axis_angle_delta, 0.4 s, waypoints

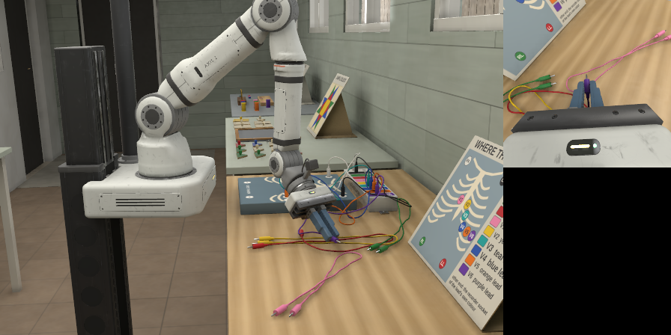R 490 -215 852, 46 -63 -62, -81 -59 0, 11. Base. Camera 410 -1461 1312, -8 97 -23, 100 7 -3

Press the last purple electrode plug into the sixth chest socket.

position: -1.2 3.9 9.6; rotation: 1.00 -0.10 0.00 11.4; gripper: 0.0
